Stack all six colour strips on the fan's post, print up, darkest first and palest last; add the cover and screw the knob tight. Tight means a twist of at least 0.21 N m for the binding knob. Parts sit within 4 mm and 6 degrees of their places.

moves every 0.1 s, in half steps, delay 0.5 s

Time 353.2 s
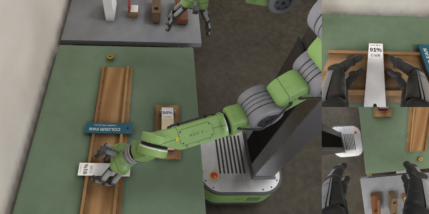C557 R531680455491599491400491503126t518426647i518574647m482574647r482426647e607650464 L458724336431572501501500600057t518537646i518464647m482464647r482536647e573663357

Lt500485494i500520491m500533487r500467487
Lt500504502i500493502m500504500r500497501
L502482502
L504458503m500504501r500497501
L511440508500510500500m500506500r500495499
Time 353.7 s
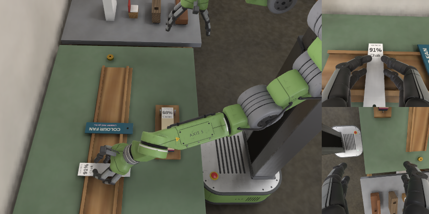C557 R531680455491599491400491503126t518426647i518574647m482574647r482426647e607650464 L458724336431572501501500600023t518521645i518482644m482471646r482528646e573663357

L523438518500522500500r500494499
L532450526500530500500m500507499
L537474531500536500500m500507498r500493498
L539492531500540500500m500508498r500492498
L539500531500540500500
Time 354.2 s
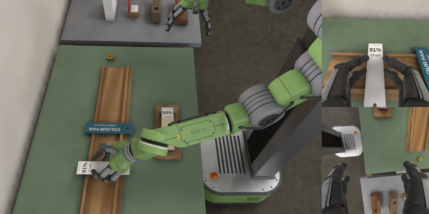C557 R531680455491599491400491503126t518426647i518574647m482574647r482426647e607650464 L458718336431572501501500600031t518524647i518477646m482472648r482528648e574662358

L539500533502540500500m500509498r500491498
L539500533502540500500
L539500533502540500500m500510497r500490497
L539500533500540500500
L539500533500540500500m500511497r500489497
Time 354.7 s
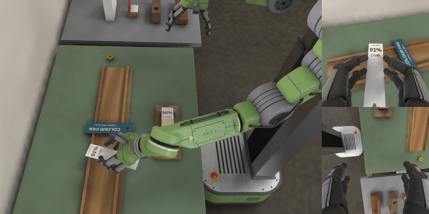C557 R531680455491599491400491503126t518426647i518574647m482574647r482426647e607650464 L467710343434572520530501595033t518525647i518475646m482472648r482528647e580661358

L541502533500540498500m500511497e495502495
L541502533502540498500r500488497e493502495
L539500533502540500500m500512497e491498494
L539500533500540500500r500487497e491494494
L539502535500540498500m500513496e489496496
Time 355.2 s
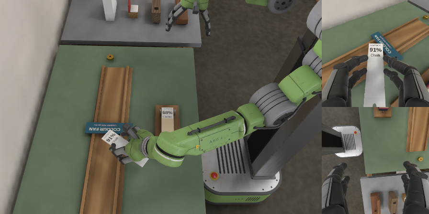C557 R531680455491599491400491503126t518426647i518574647m482574647r482426647e607650464 L476711352444572541560501580033t518525647i518475646m482472647r482528647e582661358

L539502535500540498500r500486496
L539500535502540500500
L539500533502540500500m500514496r500485496
L539500533500540498500r500485496
L537500535500540498500m500515496r500484496
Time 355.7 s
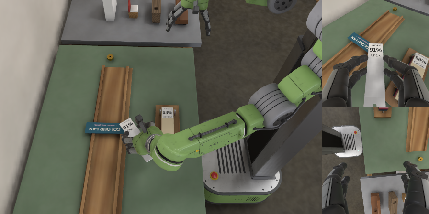C557 R531680455491599491400491503126t518426647i518574647m482574647r482426647e607650464 L487711361462572557584501555033t518525647i518475646m482473647r482528647e581661357

L539500535500540500500
L533500530500534500500m500516496r500483496
L526500525500526500500
L516500515500516498500r500483495
L509498508502510498500m500517495r500482495
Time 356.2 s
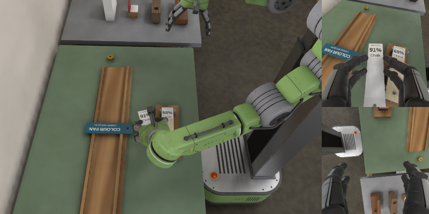C557 R531680455491599491400491503126t518426647i518574647m482574647r482426647e607650464 L497711369484572567597500523033t518525647i518475646m482473647r482528647e579660357

hold
L504498501m500518495
Lr500481495
Lm500519495r500481494
hold
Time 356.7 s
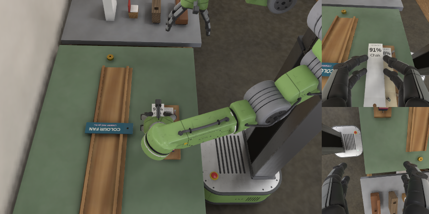C557 R531680455491599491400491503126t518426647i518574647m482574647r482426647e607650464 L504712376500572569600500500033t518525647i518475646m482473647r482527647e576658357

L511500504m500520495r500480494
L528502505m500520494
L539502507m500521494r500480494
L543502507r500479494
L532504505
L516506503500500500500m500522493
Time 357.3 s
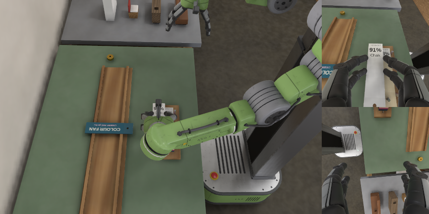C557 R531680455491599491400491503126t518426647i518574647m482574647r482426647e607650464 L504712376501572570600500499033t518525647i518475646m482472647r482527647e576658357

L504508501r500478493
L500510500m500523493
L500508500
L502506502
L502502502m500524493r500477493
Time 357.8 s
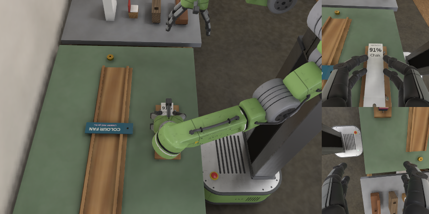C557 R531680455491599491400491503126t518426647i518574647m482574647r482426647e607650464 L512713377501572570600500499033t518525647i518475646m482472647r482527647e584659360

L501502496m500524492
L503502494
L505502497m500525492r500476492
L504500503
L503502505
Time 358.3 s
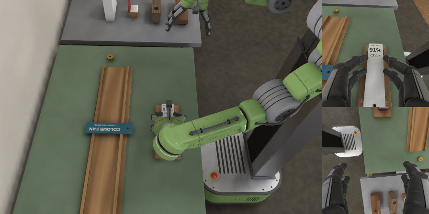C557 R531680455491599491400491503126t518426647i518574647m482574647r482426647e607650464 L513715377501572570600500499033t518525647i518475646m482473647r482527647e584659360

L501502504m500526491r500475492
L500504502
L500502500
Lm500527491r500474491
hold
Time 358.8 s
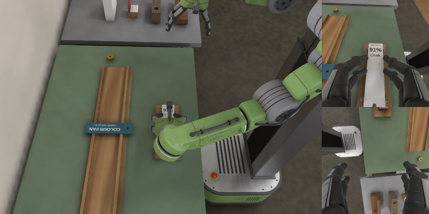C557 R531680455491599491400491503126t518426647i518574647m482574647r482426647e607650464 L513715377501572570600500499033t518525647i518475646m482473647r482527647e584660360

Lm500527490
Lm500528490r500473491
hold
L502506500
L502514500r500472490
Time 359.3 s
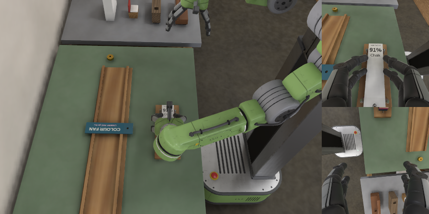C557 R531680455491599491400491503126t518426647i518574647m482574647r482426647e607650464 L513716377501572570600500499033t518525647i518475646m482473647r482527647e584660360

L502514500m500529489
hold
L502502500
Lm500529489r500471490
hold
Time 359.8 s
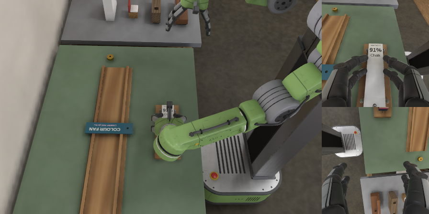C557 R531680455491599491400491503126t518426647i518574647m482574647r482426647e607650464 L513717377501572570600500499033t518525647i518475646m482473647r482527647e584660360

Lt500502500i500498500m500528489r500472490
Lt500508500i500492500m500523491r500478491
Lt500513500i500487500m500516493r500484493
Lt500515500i500485500m500510495r500491495
Lm500507496r500493496
Lm500505498r500496498
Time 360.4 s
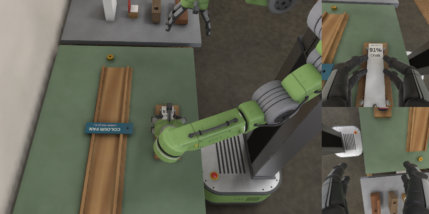C557 R531680455491599491400491503126t518426647i518574647m482574647r482426647e607650464 L513719377501572570600500499033t518525647i518475646m482473647r482527647e584661360

Lm500502499r500498499
Lm500499500r500501500
Lm500497501r500503501
Lm500495501r500505501
Lm500492501r500508501
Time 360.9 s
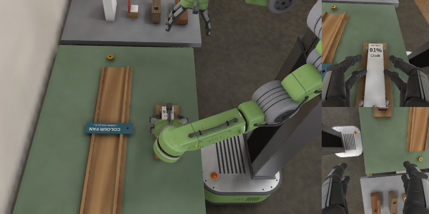C557 R531680455491599491400491503126t518426647i518574647m482574647r482426647e607650464 L513719377501572570600500499066t518541647i518460646m482472644r482528644e584661360

Lm500490501r500510501
Lm500492501r500508501
Lm500494501r500505501
L502496500
L500476500500498500500
L496452499500496500500
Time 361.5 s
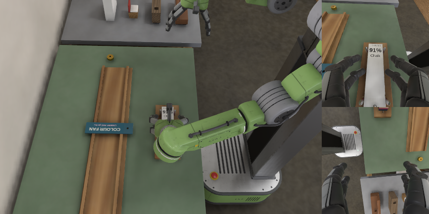C557 R531680455491599491400491503126t518426647i518574647m482574647r482426647e607650464 L513719377501572570600500499068t518542647i518458646m482465646r482535646e584661360

L484452499500484502500
L468472499500470500500
L458490499500462500500
L454496498500460500500
L454500498500458500500
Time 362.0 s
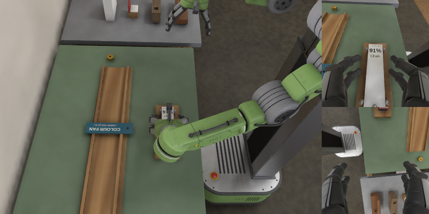C557 R531680455491599491400491503126t518426647i518574647m482574647r482426647e607650464 L513717377501572570600500500068t518542647i518458646m482458647r482541647e584660360

L454500498500458502500
L456498498500458502500
L455498500500458502500
Re500498500 L455500500498458502500e515514509
L453500500498458502500
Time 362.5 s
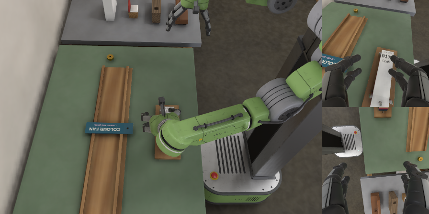C557 R531680455491599491400491503126t518426647i518574647m482574647r482426647e607650464 L504711377484572567597499524068t518542647i518458646m482458647r482542647e586659361

L454498498500458502500
L453498500500458502500
L453500500500458502500
L453500500500458500500
L453502500500456500500
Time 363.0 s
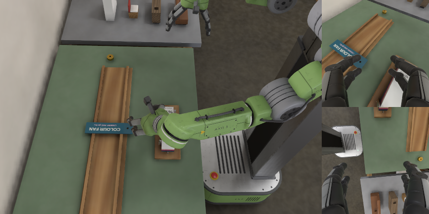C557 R531680455491599491400491503126t518426647i518574647m482574647r482426647e607649464 L490711376459572555580500560068t518542647i518458646m482458647r482542647e590662363

L453504500498456502500
L453508500498458502500
L453510500500458502500
L453512500500458500500
L453512502498458500500
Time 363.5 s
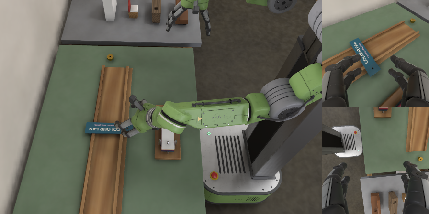C557 R531680455491599491400491503126t518426647i518574647m482574647r482426647e607649464 L477711376442572537553499585068t518542647i518458646m482458647r482542647e589663364

L459508503498464502500
L467508502500472502500
L482504501500482502500
hold
hold
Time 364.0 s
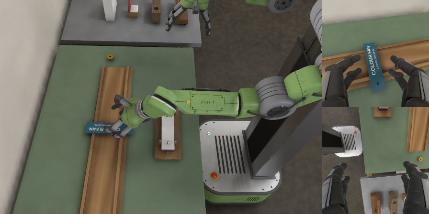C557 R531680455491599491400491503126t518426647i518574647m482574647r482426647e607649464 L465713375433573516522499598068t518542647i518458646m482458647r482542647e584662365

hold
L502510500t500498500i500502500m500501500r500498500e496488499
L502522500t500495500i500505500m500505500r500495500e494492501
L502528500e494500501
L504530499t500499500i500501500m500501500r500499500
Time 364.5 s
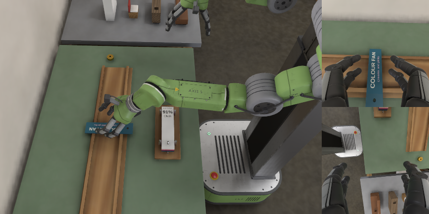C557 R531680455491599491400491503126t518426647i518574647m482574647r482426647e607649464 L458715375431572501501500600068t518542647i518458646m482458647r482542647e578662367

L502524498500500500500t500492499i500511499m500511499r500489499
L502522500t500498500i500501500m500502500r500499500
L502512500t500493499i500509499m500509499r500491499
Lt500503500i500496500m500497500r500504500
hold
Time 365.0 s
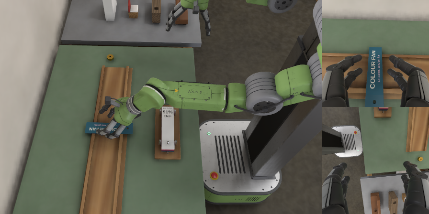C557 R531680455491599491400491503126t518426647i518574647m482574647r482426647e607649464 L458719375431572501501500600061t518538647i518462646m482461647r482538647e577661367

hold
Lt500497500i500503500m500503500r500497500
Lt500490500i500510500m500509500r500490500
Lt500496500i500506500m500506500r500494500
Lt500484496i500523494m500523494r500477494
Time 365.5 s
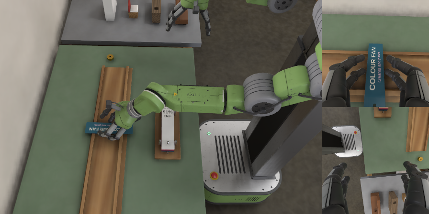C557 R531680455491599491400491503126t518426647i518574647m482574647r482426647e607649464 L458724375431572501501500600049t518533646i518468646m482468646r482531646e576662367

Lt500497500i500502500m500501500r500500501
Lt500495499i500506499m500509498r500491498
Lt500488496i500517494m500527490r500472490
Lt500477490i500532485m500539482r500460482
L502496500t500485494i500521490m500533486r500467486
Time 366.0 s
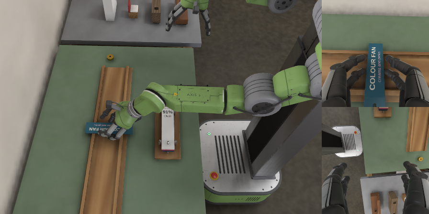C557 R531680455491599491400491503126t518426647i518574647m482574647r482426647e607649464 L458724375431572501501500600043t518530647i518471646m482471647r482529646e576662367

L502474500t500514506i500480508m500502501r500498501
L504450501500504500500
L514434500500514500500m500503501r500497501
L529442499500526500500m500505500
L535460496500534500500m500506499r500494499
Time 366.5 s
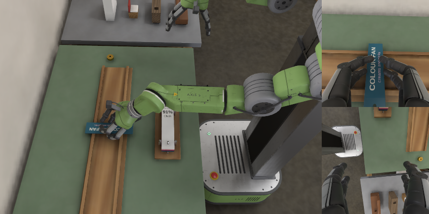C557 R531680455491599491400491503126t518426647i518574647m482574647r482426647e607649464 L458724375431572501501500600000t518509640i518498637m482473646r482527646e576662367

L539484497500538500500m500506499
L539498499500538498500m500507499r500493498
L539502499500538498500
L539498499500540500500m500508498r500492498
L541500499502540500500m500509498r500492498
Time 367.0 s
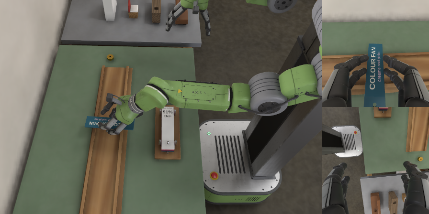C557 R531680455491599491400491503126t518426647i518574647m482574647r482426647e607649464 L462711375432572509513500599033t518524647i518476647m482472648r482528648e582660365

L539500499502540500500r500491498
L539500499500538500500m500510497r500491497
L539500499500538500500r500490497
L539500499500540500500m500511497
L539500499500540500500r500489497
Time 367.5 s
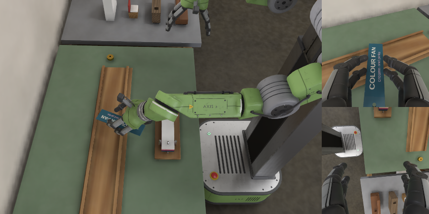C557 R531680455491599491400491503126t518426647i518574647m482574647r482426647e607649464 L471711375438573529542500591033t518525647i518475647m482472648r482528647e586660364

L538500501500540498500m500511497
L538502501500540498500m500512497r500488497
L539502499500540498500
L539500499502538498500m500513497r500487497
L538500501500538498500m500513496
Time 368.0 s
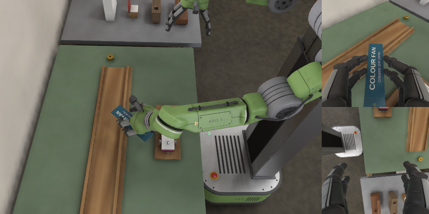C557 R531680455491599491400491503126t518426647i518574647m482574647r482426647e607649464 L482711375452572550573501568033t518525647i518475647m482472647r482528647e586660362

L538502501500540500500m500514496r500486497
L538502501500540498500
L538500501500538498500m500514496r500485496
L536500500500538498500
L530500501500532500500m500515496r500484496
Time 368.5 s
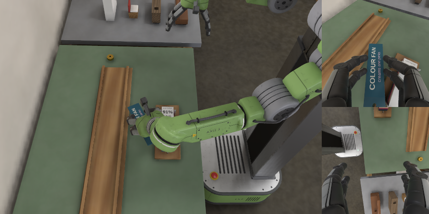C557 R531680455491599491400491503126t518426647i518574647m482574647r482426647e607649464 L492711376472572563592500540033t518525647i518475647m482472647r482528647e582658360

L522498502500522500500
L514498502500512500500m500516496r500483496
L508498501500506498500r500483495
Lm500516495r500482495
Lm500517495
